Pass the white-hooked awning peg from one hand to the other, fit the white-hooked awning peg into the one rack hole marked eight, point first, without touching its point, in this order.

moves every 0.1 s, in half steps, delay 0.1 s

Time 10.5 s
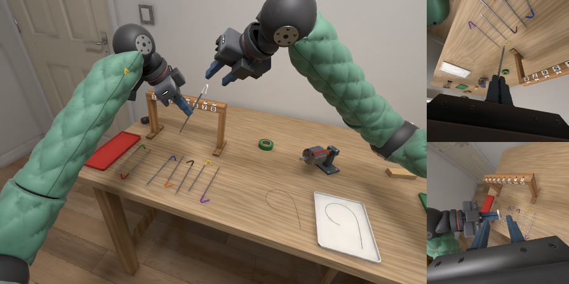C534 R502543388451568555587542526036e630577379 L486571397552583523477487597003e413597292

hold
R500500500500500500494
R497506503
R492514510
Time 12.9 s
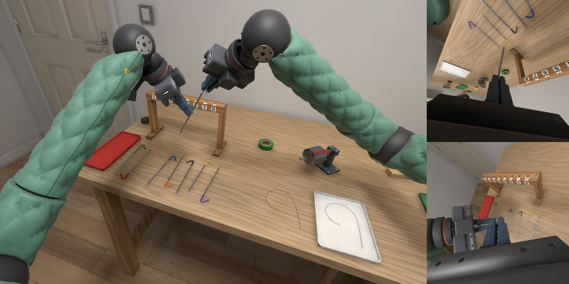C534 R496552395450568554586543526004e629581378 L486571396552583523477487597004e412598292

hold
hold
hold
L500494498
L493488494
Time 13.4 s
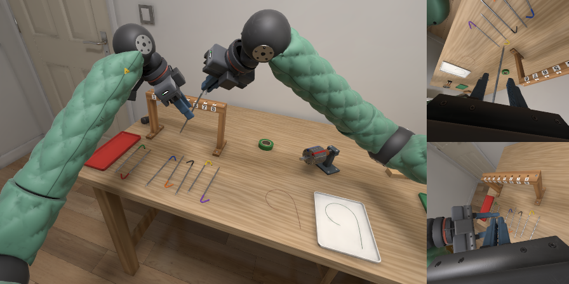C534 R496552395450568554586543526004e629581378 L486571396552583523477487597040e412597292

R504494501 L483480494
R505490507500498498500 L474472496502502500500
R507482522502496492500 L471472512505506503540
R510472539503494488500e498472508 L474478533508512508500
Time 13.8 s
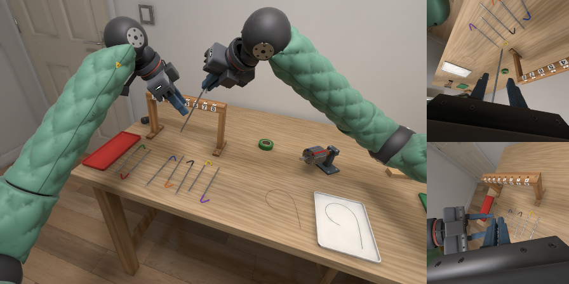C534 R497551397450568554587542527004e629580378 L481567396552582523478486597040e411596291

R514460558501492484500e497458512 L483490558513516513500
R519452572502490480500e495442515 L495502581519520516500
R521452582503488476500e499438516 L504510593521524517500
R520458586503486476500 L505512597523526517500
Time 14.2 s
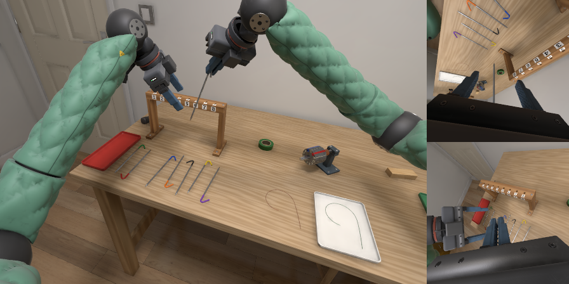C534 R499543410456574552590529533004e629571381 L478566410547584526493475596080e413590297

R521468589501486476500 L505512597522524519500
R521478591504488474500 L503510599522524519500
R522490587504488474500 L505510591521522517500e547482555
R520496578503488476500 L504508583521520515500
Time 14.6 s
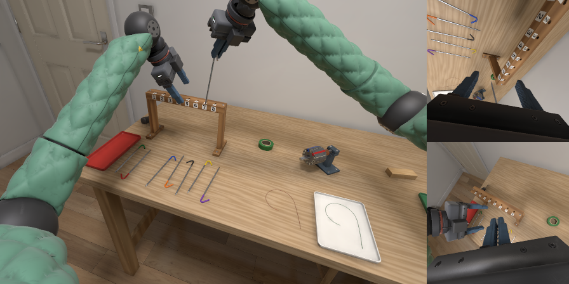C534 R503538429466580549590512543004e629558383 L478569430542586530514461591080e420585308

R517498563502490482500 L506508565516516512500
R511496541503494488500 L505502544512510509500
R507496522503496495500 L503500523507506506500
R505494505
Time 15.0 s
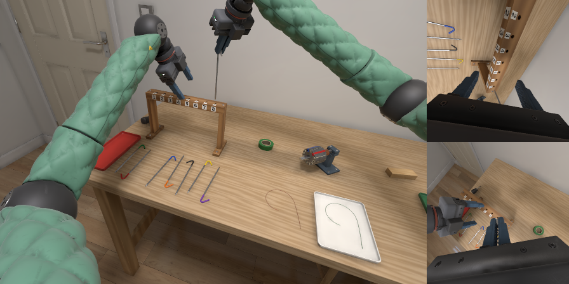C534 R505539441473583548588501548004e628551384 L479571443539586534526454585080e426582315

hold
R503496497500500500500
R502498498
R502500498
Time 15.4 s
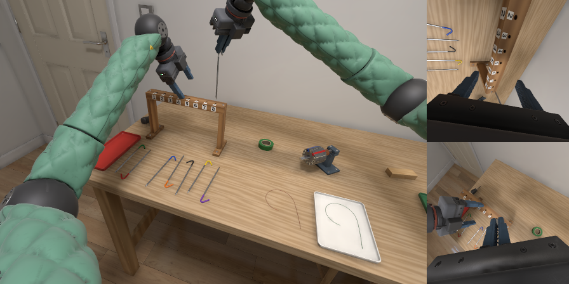C534 R506538441473583548587500549004e628550384 L479571443539585534527454585080e426581316

R502504498
R502506498 L504496499
R502506498
R504504499
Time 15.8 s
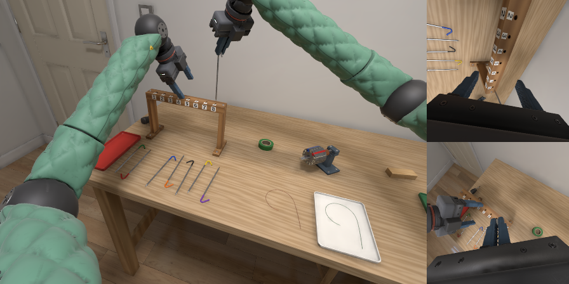C534 R505540442473583548587500549004e629551384 L479571443539585534527454585080e426581316

R504506499
R502506498
R502508498
R502508498
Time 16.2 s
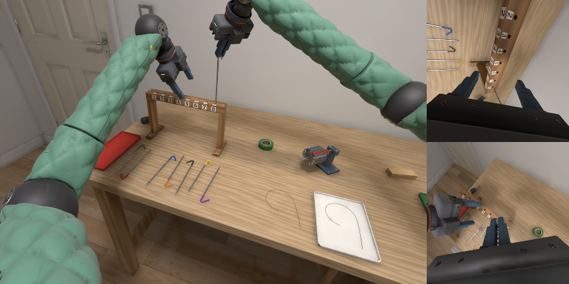C534 R505542442473583548587500549004e629552384 L479571443539585534527454585080e426581316

R504510499
R503508497
R503508497
R502508498
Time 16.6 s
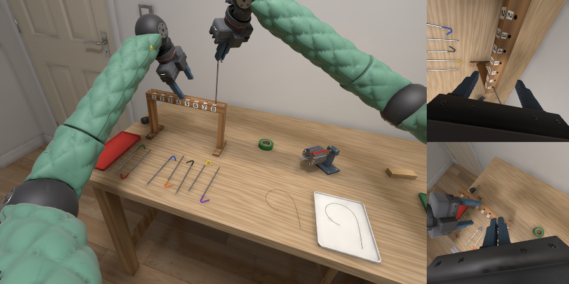C534 R506544442473583548587500549004e629553384 L479571443539585534527454585080e426581316

hold
hold
hold
R503504497
R503514497
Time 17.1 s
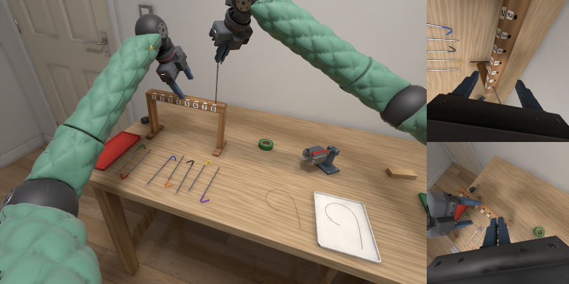C534 R506546442473583548587500549004e630554384 L479571443539585534527454585080e426581316

R502532498
R502544498
R503558497
R505566497
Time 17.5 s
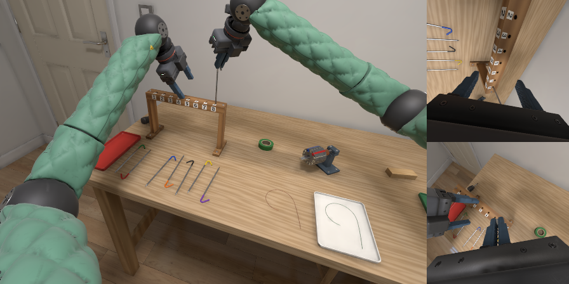C534 R506552442473583548587500549004e631558383 L479571443539585534527454585080e426581316

R503572497502500498500
R502570498
R504568499
R504568499
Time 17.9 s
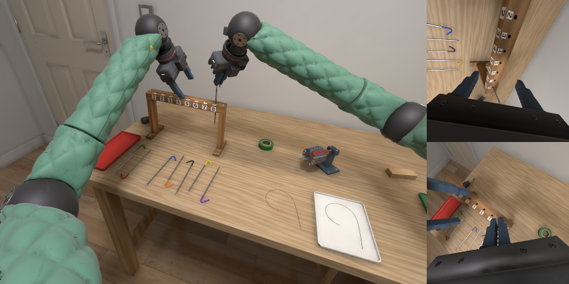C534 R506566442473583549587499549004e634565382 L479571443539585534527454585080e426581316

R504556499
R503544497
R503530497
R502518498
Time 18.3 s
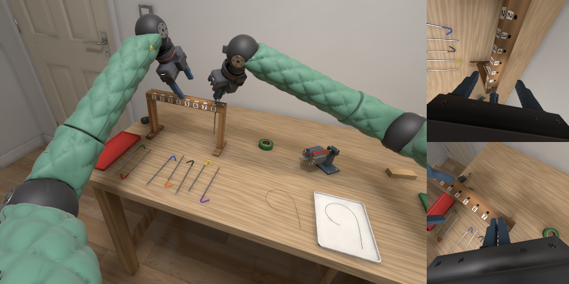C534 R506579442473583549587499549004e636572380 L479571443539585534527454585080e426581316

R504508499
R503504497
hold
R503502497
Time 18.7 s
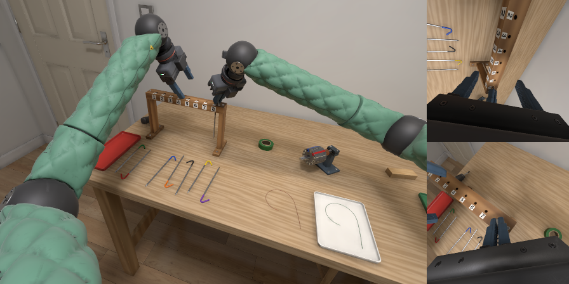C534 R506582442473583549587499549004e636574380 L479571443539585534527454585080e426581316

hold
hold
R502496498500500500500
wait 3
R502498498500500500530
hold
hold
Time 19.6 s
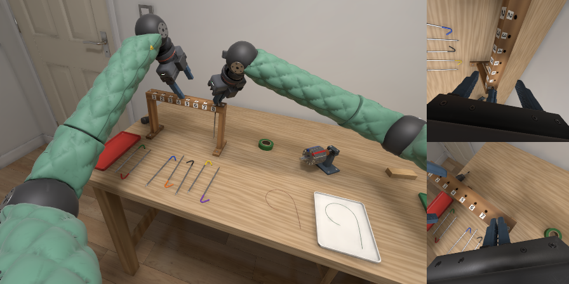C534 R506582442473583549587499549004e636573380 L479571443539585534527454585080e426581316

R503496497
R503494497
R505490495
R506482491
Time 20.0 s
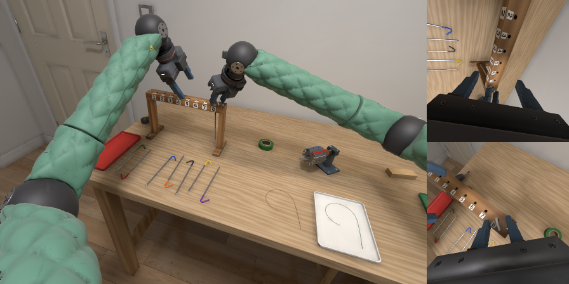C534 R506582442473583549587499549034e636573380 L479571443539585534527454585080e426581316

R509466486
R512448482
R515430477
R516420473
